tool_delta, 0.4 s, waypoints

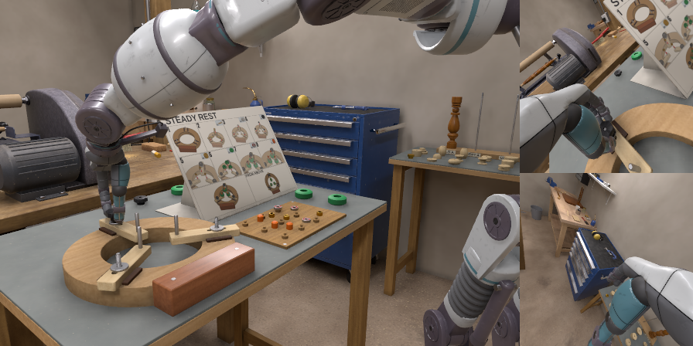R 533 -200 1516, 0 100 0, -5 0 100, 119, tips 21 -14 152, 30 130 154, 6 130 155. L -315 291 840, -1 100 0, 50 1 -86, 31, tips 22 -32 153, 34 -83 154, 9 -84 154. Base. Camera 373, 0 24 97, 100 0 0

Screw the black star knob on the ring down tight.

R500499500 L499501500500501590485t501478494i498512497m500512496 B500500500
